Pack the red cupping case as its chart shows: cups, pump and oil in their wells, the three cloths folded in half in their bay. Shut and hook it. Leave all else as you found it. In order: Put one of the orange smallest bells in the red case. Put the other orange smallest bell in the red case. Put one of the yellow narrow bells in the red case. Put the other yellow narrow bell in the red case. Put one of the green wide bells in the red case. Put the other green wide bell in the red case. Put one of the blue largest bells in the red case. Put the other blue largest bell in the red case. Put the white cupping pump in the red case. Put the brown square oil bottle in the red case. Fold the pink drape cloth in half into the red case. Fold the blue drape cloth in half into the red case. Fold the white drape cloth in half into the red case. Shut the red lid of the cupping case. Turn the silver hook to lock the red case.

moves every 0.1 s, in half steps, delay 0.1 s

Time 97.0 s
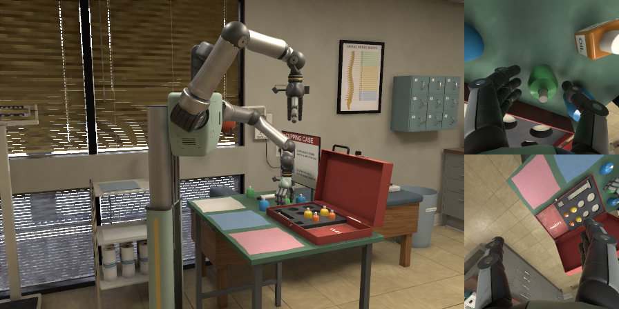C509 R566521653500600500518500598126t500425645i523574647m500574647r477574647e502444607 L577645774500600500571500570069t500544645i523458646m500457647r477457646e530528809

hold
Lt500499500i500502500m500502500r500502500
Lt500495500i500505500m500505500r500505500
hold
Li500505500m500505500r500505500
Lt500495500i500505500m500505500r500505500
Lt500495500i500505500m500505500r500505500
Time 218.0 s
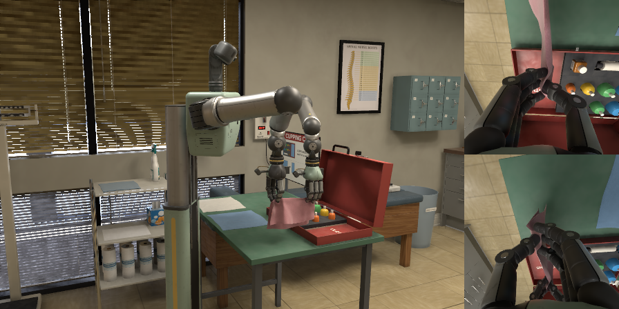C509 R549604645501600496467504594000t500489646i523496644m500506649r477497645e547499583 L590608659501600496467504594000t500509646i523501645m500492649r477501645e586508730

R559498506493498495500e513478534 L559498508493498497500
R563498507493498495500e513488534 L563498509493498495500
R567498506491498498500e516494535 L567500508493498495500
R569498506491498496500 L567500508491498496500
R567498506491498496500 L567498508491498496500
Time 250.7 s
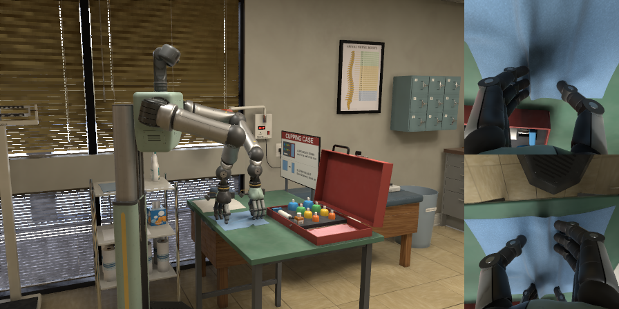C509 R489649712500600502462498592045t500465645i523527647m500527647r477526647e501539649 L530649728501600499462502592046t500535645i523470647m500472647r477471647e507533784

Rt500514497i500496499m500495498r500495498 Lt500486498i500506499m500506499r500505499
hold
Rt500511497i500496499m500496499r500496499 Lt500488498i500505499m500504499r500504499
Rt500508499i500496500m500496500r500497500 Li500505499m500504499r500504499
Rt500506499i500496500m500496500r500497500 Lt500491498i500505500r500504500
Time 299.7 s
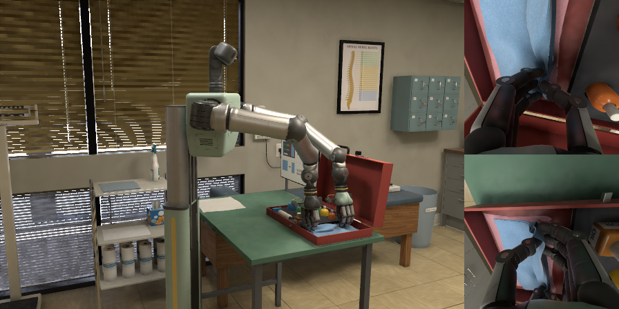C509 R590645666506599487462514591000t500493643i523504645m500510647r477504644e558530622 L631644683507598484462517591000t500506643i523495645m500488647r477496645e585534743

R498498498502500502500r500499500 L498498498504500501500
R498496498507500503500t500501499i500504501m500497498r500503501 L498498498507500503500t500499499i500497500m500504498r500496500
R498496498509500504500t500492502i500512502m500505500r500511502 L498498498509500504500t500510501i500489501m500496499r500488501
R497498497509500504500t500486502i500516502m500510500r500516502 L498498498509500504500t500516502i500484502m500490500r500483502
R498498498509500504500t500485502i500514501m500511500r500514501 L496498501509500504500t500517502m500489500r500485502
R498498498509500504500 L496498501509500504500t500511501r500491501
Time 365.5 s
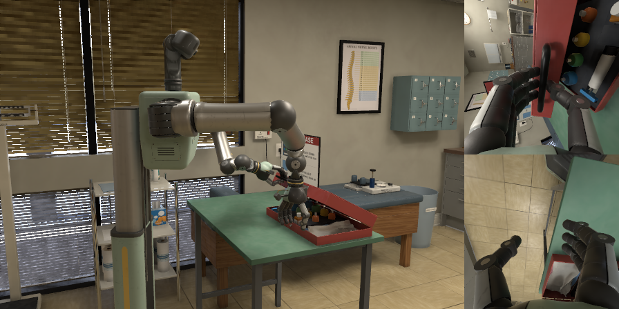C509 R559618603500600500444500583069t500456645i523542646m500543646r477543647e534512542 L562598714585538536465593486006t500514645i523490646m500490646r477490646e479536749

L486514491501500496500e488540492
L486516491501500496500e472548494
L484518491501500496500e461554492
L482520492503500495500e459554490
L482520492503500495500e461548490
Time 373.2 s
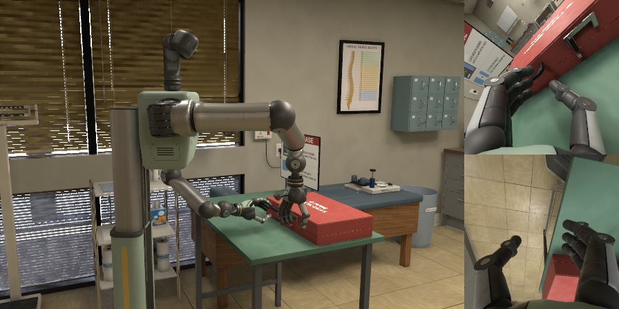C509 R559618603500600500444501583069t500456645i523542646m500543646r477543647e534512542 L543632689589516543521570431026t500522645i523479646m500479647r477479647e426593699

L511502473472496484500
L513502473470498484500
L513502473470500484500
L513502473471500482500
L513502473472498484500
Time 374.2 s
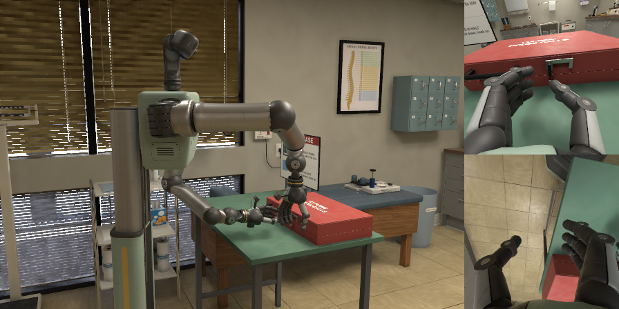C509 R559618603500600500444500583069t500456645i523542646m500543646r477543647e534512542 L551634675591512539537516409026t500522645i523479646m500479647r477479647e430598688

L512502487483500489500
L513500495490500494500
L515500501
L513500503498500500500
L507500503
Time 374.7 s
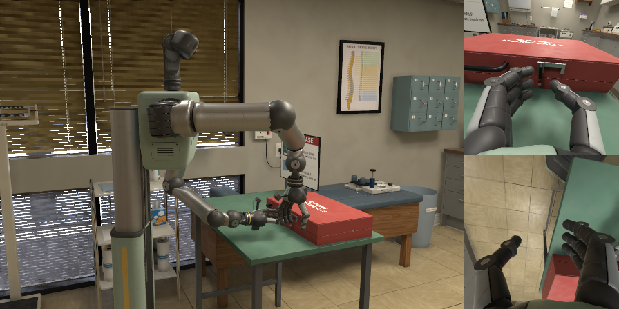C509 R559618603500600500444500583069t500456645i523542646m500543646r477543647e534512542 L555635673592510538538501407026t500522645i523479646m500479647r477479647e433599684

hold
hold
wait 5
L505500503
L512502508
L519502510
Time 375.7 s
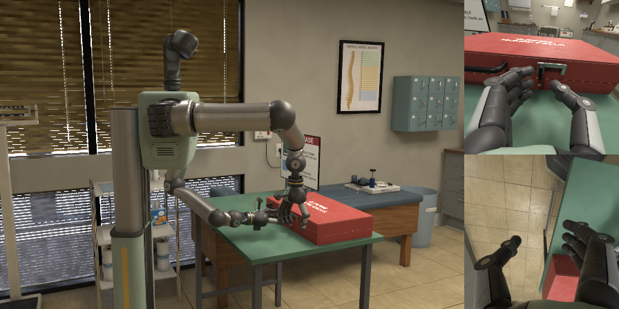C509 R559618603500600500444500583069t500456645i523542646m500543646r477543647e534512542 L556635673592510538538500407026t500522645i523479646m500479647r477479647e433599684

L521502510
L523504509
L523504509
L518502508
L512502508500498500500
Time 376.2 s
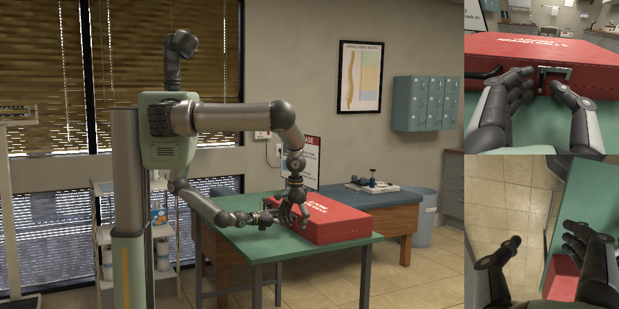C509 R559618603500600500444500583069t500456645i523542646m500543646r477543647e534512542 L563636676592510538538500407026t500522645i523479646m500479647r477479647e438600684

L505500505
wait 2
Lt500498500i500501500m500502500r500502500
Lt500495500i500504500m500505500r500505500
L500500498m500505500
Lt500495500i500504500m500506500r500505500
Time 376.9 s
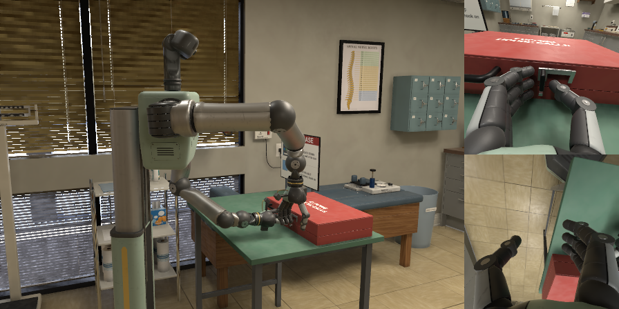C509 R559618603500600500444500583069t500456645i523542646m500543646r477543647e534512542 L564637678592510539539500408023t500521645i523480646m500480647r477480647e439600684

Lt500495500i500504500m500506500r500505500
Lt500495500i500504500m500506500r500505500
Lt500495500i500504500m500506500r500505500
Lt500495500i500505500m500506500r500505500
Lt500495500m500501499r500505500
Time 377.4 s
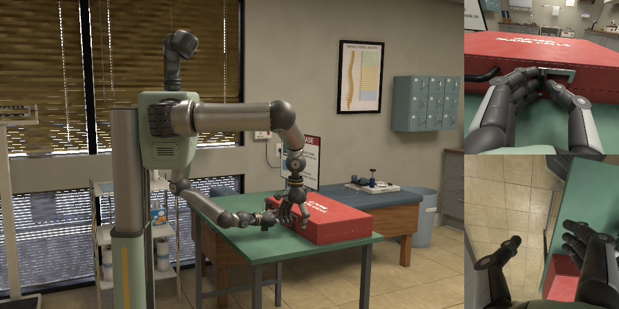C509 R559618603500600500444500583069t500456645i523542646m500543646r477543647e534512542 L565637677592510539539500408007t500513645i523486646m500489647r477488647e439600684

L498498498t500499500i500505500m500500499r500505500
Li500502500r500505500
Lt500496498m500504499r500501499
Lt500491496i500503498m500507498r500502498
Lt500486494i500506497m500509497r500503497
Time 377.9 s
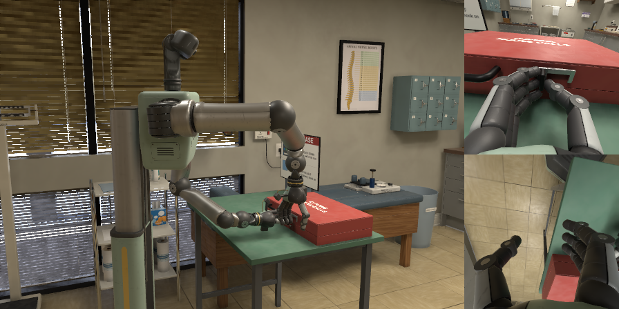C509 R559618603500600500444500583069t500456645i523542646m500543646r477543647e534512542 L564637677592510539539500408004t500512645i523489647m500489647r477494646e439600684

hold
hold
L498500500m500509497
Lr500501500
hold
hold
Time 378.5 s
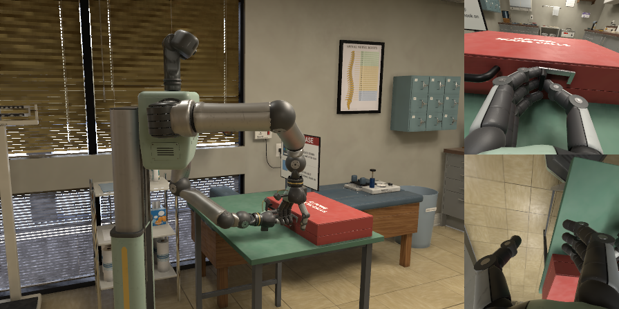C509 R559618603500600500444500583069t500456645i523542646m500543646r477543647e534512542 L565637677592510539539500408003t500510645i523490646m500489647r477497644e439600684

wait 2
L498500500504500501500
L498500500509502504500
L496500501514502507500
L496498501518500508500
L498498500523500511500e513500505
L498498500525500513500
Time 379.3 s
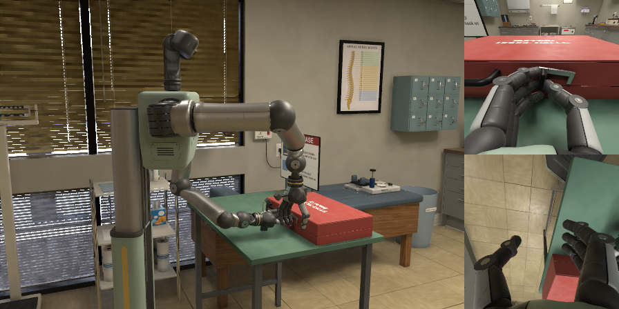C509 R559618603500600500444500583069t500456645i523542646m500543646r477543647e534512542 L564637678591511540538513409003t500510645i523490646m500489647r477498644e441600684

L498498500527502513500
L498498500527502513500
L498498500528502514500
L498498500528502514500
L498498500527502513500
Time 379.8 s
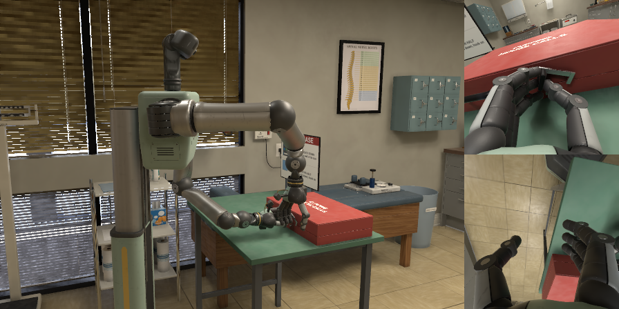C509 R559618603500600500444500583069t500456645i523542646m500543646r477543647e534512542 L564637678590511542534541416003t500510645i523490646m500489647r477498644e443600685

L498498500527500513500t500489495m500511496
L498498500528502514500
L498498500526502515500
L498498500527502513500
L498500498527502513500e515502505
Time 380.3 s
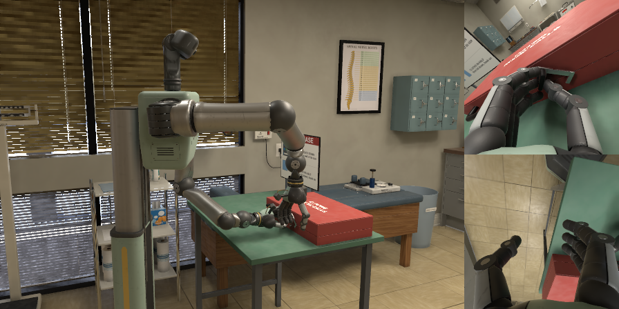C509 R559618603500600500444500583069t500456645i523542646m500543646r477543647e534512542 L564637679589511544527566429003t500510645i523490646m500489647r477498644e444600685

L498500498528502514500
L498498500528502514500
L500498500528502514500
L500498500528502514500
L500498498528502514500
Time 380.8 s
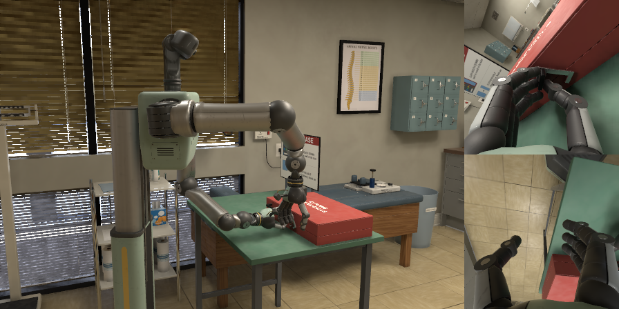C509 R559618603500600500444500583069t500456645i523542646m500543646r477543647e534512542 L564636679588510546517585449003t500509645i523489646m500488648r477498644e447601687

L500498498528502514500
L500500498526502515500
L500500498525504513500e496500491
L500498500525504513500
L500500498523502513500
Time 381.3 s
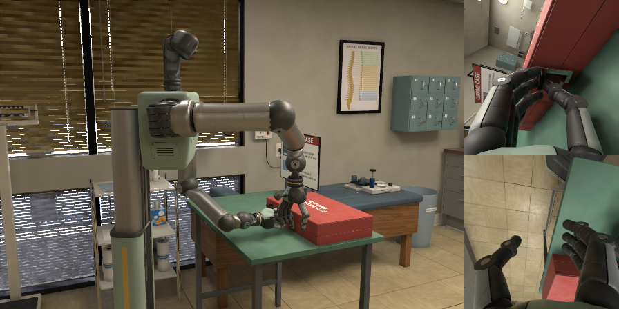C509 R559618603500600500444500583069t500456645i523542646m500543646r477543647e534512542 L564636679588508547505596473004t500509645i523489646m500488648r477498644e447600686

L500500498521502510500
L500500498516502509500t500490495m500513494
L502500498514502509500
L502500498512502508500
L500500498507502505500
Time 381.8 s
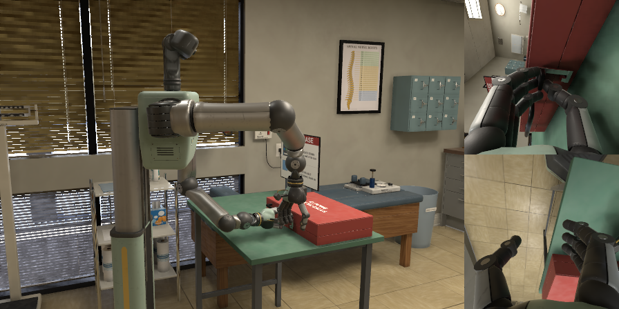C509 R559618603500600500444501583069t500456645i523542646m500543646r477543647e534512542 L564636679588507547497599490004t500509644i523489646m500488647r477498644e448600686

L500500498503500503500
hold
L502500498500500502500
hold
hold
Lt500495498i500504499m500507498
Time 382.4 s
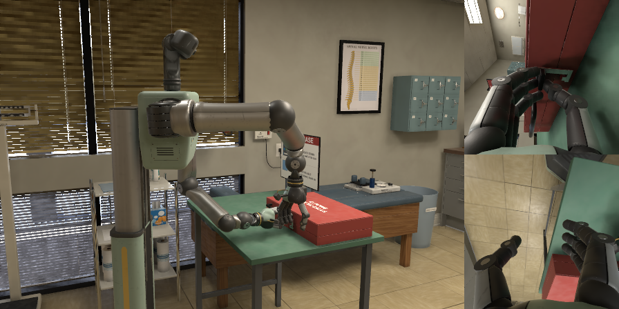C509 R559618603500600500444501583069t500456645i523542646m500543646r477543647e534512542 L564636679588508547495600492005t500510645i523488646m500488648r477498644e448600686

Lt500499500i500501500m500501500
Lt500501500i500499500m500499500r500499500
hold
Lt500501500i500499500m500499500r500498500
Lt500502500i500499500r500498500
Lt500505500i500495500m500496499r500494501
Lt500510500i500490500m500492499r500488502
Lt500512500i500485500m500490499r500484502
Lt500513500i500487501m500490500r500483502
Lt500513500i500489501m500490500r500484501
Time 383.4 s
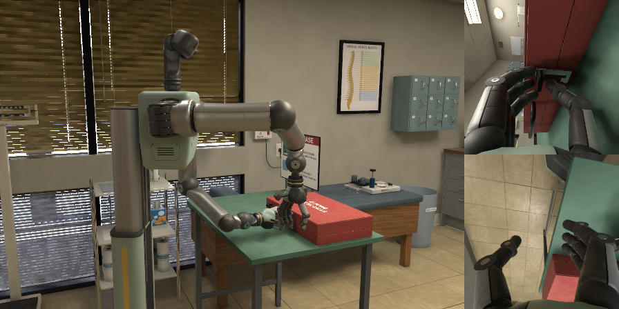C509 R559618603500600500444500583069t500456645i523542646m500543646r477543647e534512542 L564636679588508547495600492025t500520645i523476646m500478647r477484646e448600686

Lt500513500i500490500m500490500r500486501
Lt500513500i500489500m500489500r500487500
Lt500513500i500488500m500488500r500488500
L498500498t500515500i500489500m500489500r500489500
Li500494500m500493500r500492500
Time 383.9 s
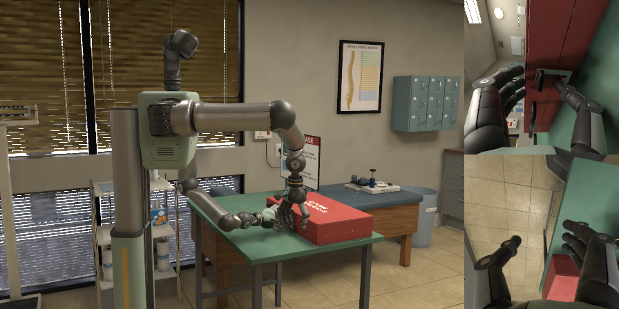C509 R559618603500600500444500583069t500456645i523542646m500543646r477543647e534512542 L564636679588508547495600492057t500537645i523459647m500462647r477463647e448600686

Lt500506500i500498500
Li500501500
hold
hold
L493498497
L486496493e486502493
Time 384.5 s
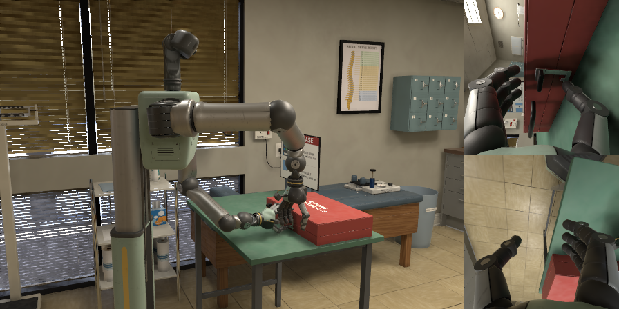C509 R559618603500600500444500583069t500456645i523542646m500543646r477543647e534512542 L563636679588508547495600492070t500545645i523456647m500457647r477457647e448600686

L479494488e474502485
L472494486e472502486
L470492486e472500486
L472492486e468498482
L472486486498500502500e466496487
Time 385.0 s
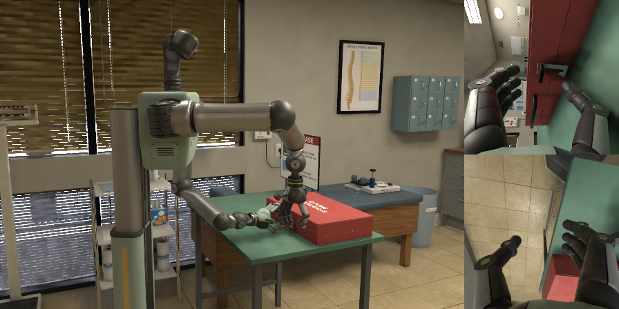C509 R559618603500600500444500583069t500456645i523542646m500543646r477543647e534512542 L557635675588509547495600492070t500545645i523456647m500457647r477457647e440601682

L470476486497500507500e469496499
L466466485496500511500e469494507
L462456484495500513500e454492496
L461450482495500513500e448490485
L459448482495500513500
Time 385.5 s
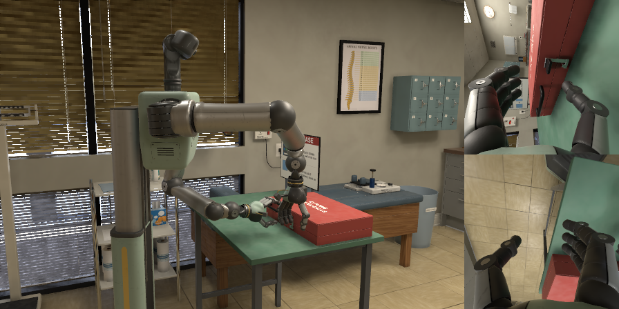C509 R559618603500600500444500583069t500456645i523542646m500543646r477543647e534512542 L548625671586520546484598488070t500545645i523456647m500457647r477457647e428598681

L462452484495500513500e462490484
L468460484494500511500e461490470
L475468489496500509500e467492468
L482476492497500507500
L489486494499500504500
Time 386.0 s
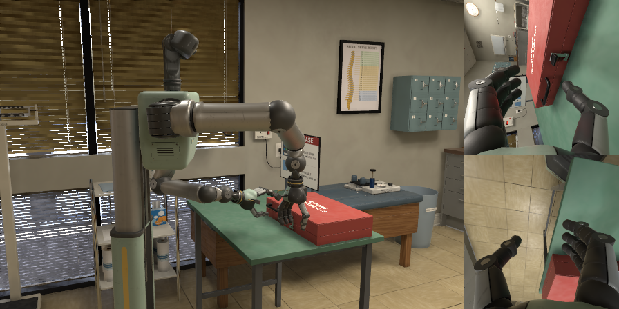C509 R559618603500600500444500583069t500456645i523542646m500543646r477543647e534512542 L540616668584531545474595484070t500545645i523456647m500457647r477457647e419596676

L493494497
hold
L498498500
hold
hold
